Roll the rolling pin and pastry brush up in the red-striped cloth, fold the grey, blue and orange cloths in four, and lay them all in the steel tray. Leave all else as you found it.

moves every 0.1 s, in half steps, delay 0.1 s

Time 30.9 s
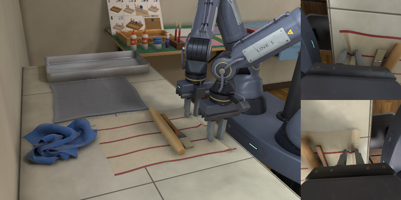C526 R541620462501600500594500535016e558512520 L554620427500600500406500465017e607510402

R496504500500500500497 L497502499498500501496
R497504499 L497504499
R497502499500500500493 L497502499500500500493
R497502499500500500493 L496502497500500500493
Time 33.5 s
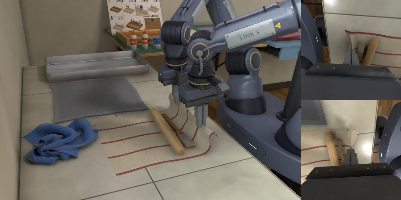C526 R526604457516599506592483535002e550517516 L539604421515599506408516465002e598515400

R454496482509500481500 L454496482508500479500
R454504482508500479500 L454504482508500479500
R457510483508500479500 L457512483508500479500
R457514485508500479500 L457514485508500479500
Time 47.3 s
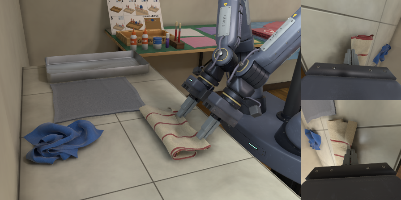C526 R529614450443579478574561529002e571507511 L541614419443579478426439472002e619504427

hold
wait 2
R499498503
hold
hold
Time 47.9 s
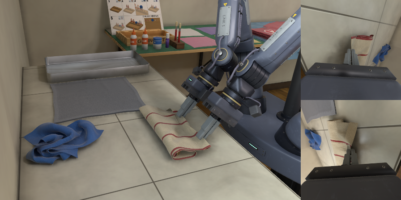C526 R529614451443579478574561529002e571507512 L541614419443579478426439472002e619504427

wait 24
R503498501500502500520 L503498501500500500520
L501498502
hold
R502498499499500503500 L501498502499500503500
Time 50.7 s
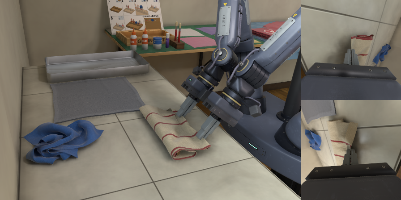C526 R529614451443579479574561528014e571507512 L541614419443579478426439472002e619504427

L501496502
R504498500500502500500 L503496501500500500500
R513500505504502494500 L512498503501500493500
R526500508505500487500 L524500509505500487500e516498477
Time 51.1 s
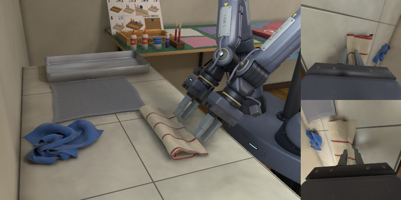C526 R530614451443579479575561527022e571507512 L541614420443579478426439472022e620504426

R531498510506500484500 L530500512508500483500e517498466
R528498509507500481500 L530498512508500483500e512500455
R516490506507500481500 L519492507507500481500e507502448
R506478504508500479500 L505484502508500479500e504506452
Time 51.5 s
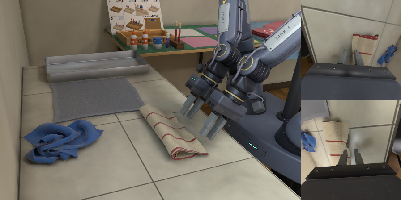C526 R535614452453587483581550530022e571506516 L547614422453587482419450469022e623503417

R498466501508500479500 L497470499507500477500
R495456498508500479500 L495460498507500477500
R495458498508500479500 L495458498510502478500
R494466496508500479540 L495460498510502478518
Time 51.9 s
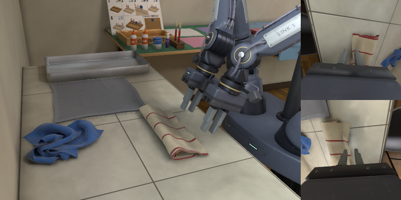C526 R534606452468594489588534532022e570507522 L546607421469594487412466467022e624505409

R490478493507500481540 L497464493508500483500
R488484488506498484540 L500466487505500487500
R486488484505498487540 L507470472505500487500
R482490480505500487540 L511472462505500487500
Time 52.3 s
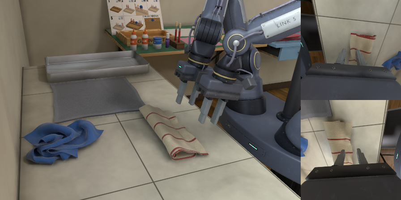C526 R532602450481598493592520534052e566509520 L545599419481598493408479466040e624505407

R477492475505502487536 L517472450503500488500
R475492470503500488500 L521472442503500488500
R474492468504500489500 L526474433505500487500
R471494465506500489500 L529474425505500487500
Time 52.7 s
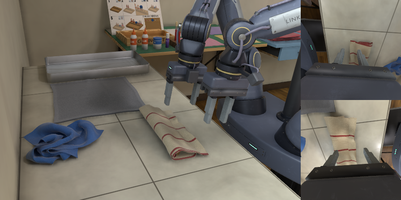C526 R527600444491600496593510535094e559512512 L549593408490599496407490465040e627506403

R469496462505500487500 L532476421505500487500
R468498460503500488500 L532478421503500488500
R480498476 L521488450501500493500
R495498494
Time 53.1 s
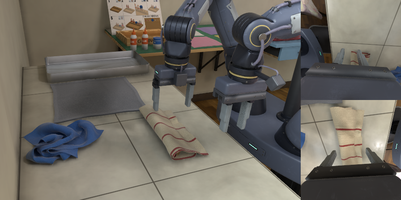C526 R520599436500600500594500535095e552517504 L555589391499600500406499465040e630506400

R501498502500500500500
hold
L501498502
R498500501500500500460
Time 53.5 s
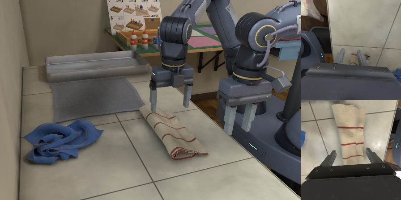C526 R519599436500600500594500535095e552517503 L556589390500600500406500465040e630506400

R487506495502500495460
R473514490505500487460
R471520489508500483500
R475522489505500482500
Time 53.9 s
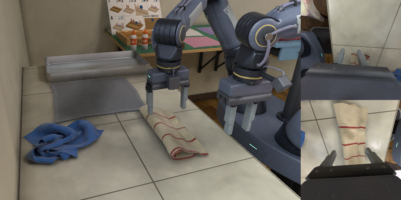C526 R515601434507600503593493535086e546523498 L556589390500600500406500465040e630506400

R486522493505500482475
R495520498506500484500
R498522501
R503524501
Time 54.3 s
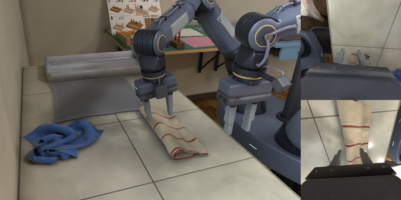C526 R512606433519598507592480534054e540529493 L555589390500600500406500465040e630506400

R505522502
R508522503500500500500
R506514504
hold
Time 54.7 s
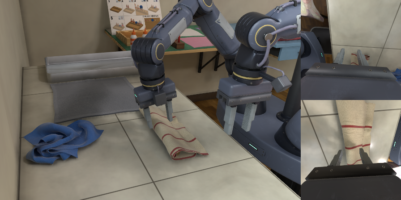C526 R513612433519598507592479534054e540530493 L556589390500600500406500465040e630506400

hold
hold
R503500501
R503504501
R503508501
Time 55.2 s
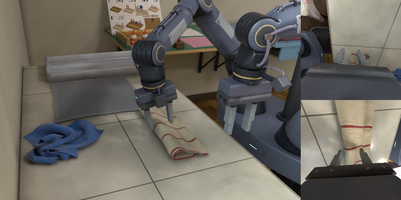C526 R514612433519598507592480534054e540530493 L556589390500600500406500465040e630506400

R502508504
R502508504
R504506503
R504508503
